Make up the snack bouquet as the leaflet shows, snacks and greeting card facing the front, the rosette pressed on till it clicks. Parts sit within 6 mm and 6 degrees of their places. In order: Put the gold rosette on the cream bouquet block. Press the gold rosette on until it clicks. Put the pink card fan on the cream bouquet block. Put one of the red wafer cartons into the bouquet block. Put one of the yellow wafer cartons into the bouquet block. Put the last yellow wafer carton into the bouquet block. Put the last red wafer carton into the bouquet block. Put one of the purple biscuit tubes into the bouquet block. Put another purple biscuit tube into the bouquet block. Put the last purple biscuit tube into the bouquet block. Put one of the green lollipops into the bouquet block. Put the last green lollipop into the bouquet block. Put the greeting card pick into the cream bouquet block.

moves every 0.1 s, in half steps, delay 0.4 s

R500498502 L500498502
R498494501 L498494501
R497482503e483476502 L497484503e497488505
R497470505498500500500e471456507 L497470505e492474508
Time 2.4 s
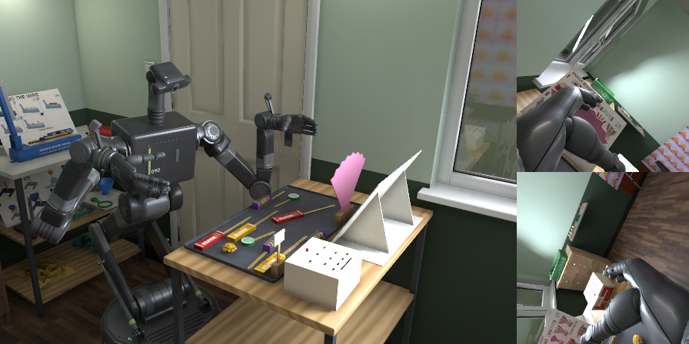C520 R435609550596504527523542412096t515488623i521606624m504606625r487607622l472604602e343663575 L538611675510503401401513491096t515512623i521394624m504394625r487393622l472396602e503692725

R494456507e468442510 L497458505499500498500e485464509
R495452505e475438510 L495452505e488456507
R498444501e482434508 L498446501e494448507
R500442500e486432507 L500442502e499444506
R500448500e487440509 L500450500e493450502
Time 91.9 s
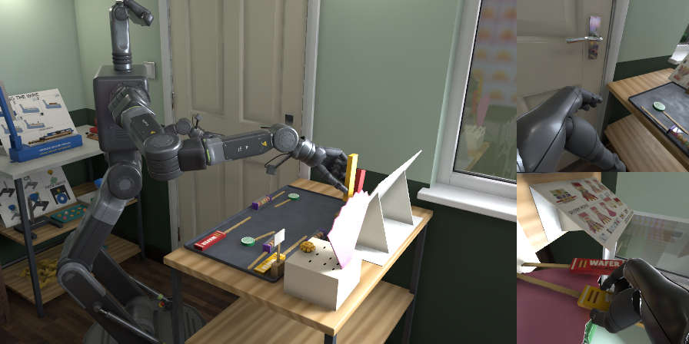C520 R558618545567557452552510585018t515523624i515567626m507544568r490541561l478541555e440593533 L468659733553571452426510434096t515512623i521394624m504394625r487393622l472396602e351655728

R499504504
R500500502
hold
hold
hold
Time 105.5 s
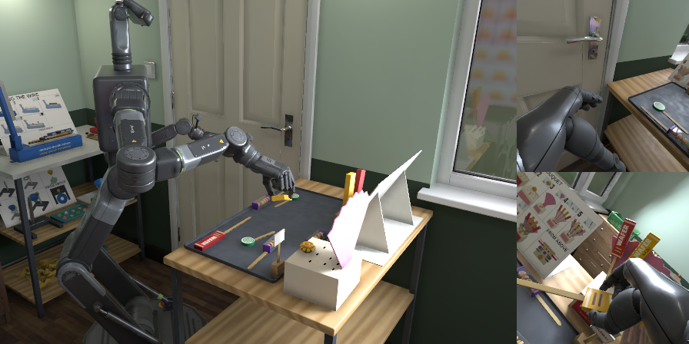C520 R519635574526597498595474481020t516521624i515568625m507543567r490541560l479541554e423598527 L468659733553571452426510434096t515512623i521394624m504394625r487393622l472396602e351655728

R545450445478468490500t501506499
R541454446476470488500i501494499l501500499
R536462449477470486500t500507499m500501499r500500499
R528472454475472483500
R521480458474474481500l500500499
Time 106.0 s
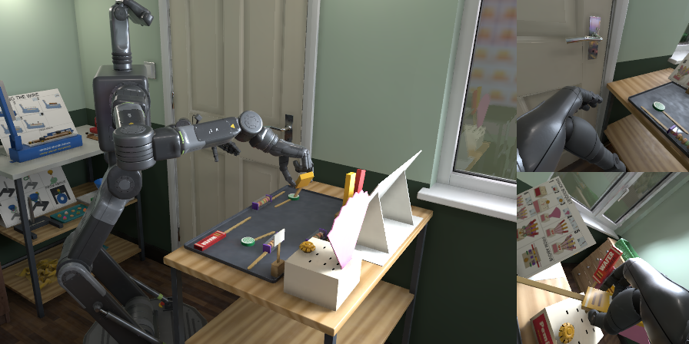C520 R531619560531594489594470514020t517521624i515568625m507543567r490542560l478541555e424585525 L468659733553571452426510434096t515512623i521394624m504394625r487393622l472396602e351655728

R513486464472476480500
R508492467472478480500
R505496472472480480500t500505500
R505502474470480480500t499504500
R504506476470482480500i501495499m500500501r500500501l500500501
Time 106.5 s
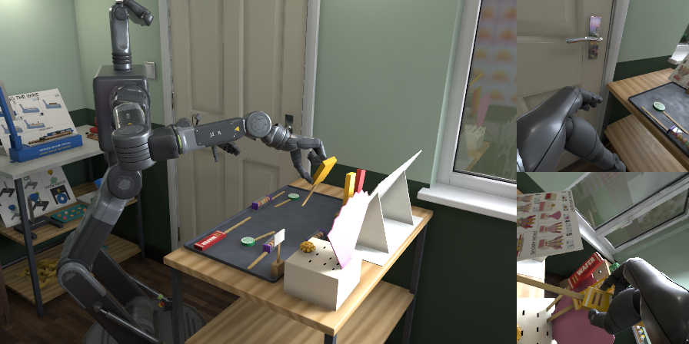C520 R540610547547586480583465544020t517521624i515568625m507544567r490541559l479541554e423586525 L468659733553571452426510434096t515512623i521394624m504394625r487393622l472396602e351655728

R506510477470482480500t499505499
R511510474470484480500
R515514473468484481500
R519518474471488482500
R520522478477490486500
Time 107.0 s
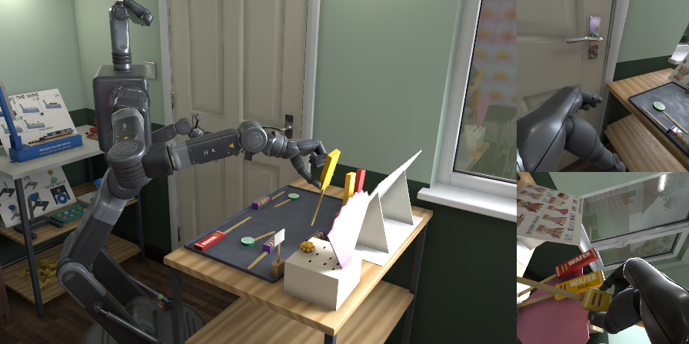C520 R541609539565570470567466566021t517520625i515568625m507544567r490541559l478541554e420597526 L468659733553571452426510434096t515512623i521394624m504394625r487393622l472396602e351655728

R519526484482492489500
R517526492489494493500
R511522497495498497500
R506514501
R501508502e502498499
